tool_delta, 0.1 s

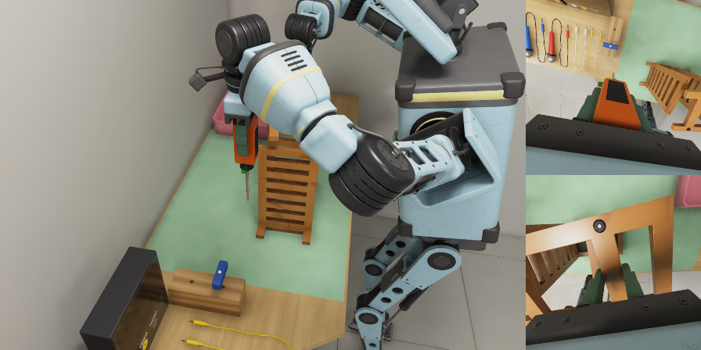R 103 623 1124, 0 100 0, 1 0 100, 30. L -32 478 677, 0 100 -2, 21 2 98, 42. Base. Camera 992, 0 64 77, 100 0 0

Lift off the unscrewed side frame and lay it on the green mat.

R494539498501500483481 L499501499500500500490 B500500500
